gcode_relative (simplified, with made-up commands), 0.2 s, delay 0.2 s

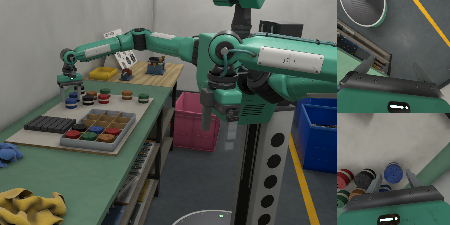R 638 -545 57, 0 1 -100, 95 31 0, 70. L 357 466 268, 0 0 -100, 0 100 0, 110. Base. Camera 726 1153 594, -32 -89 -34, -95 32 5

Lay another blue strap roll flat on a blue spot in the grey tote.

T1 G91 G1 X-0.1 Y0.2 Z-0.5 A0.0 B0.0 C0.0 S30.0
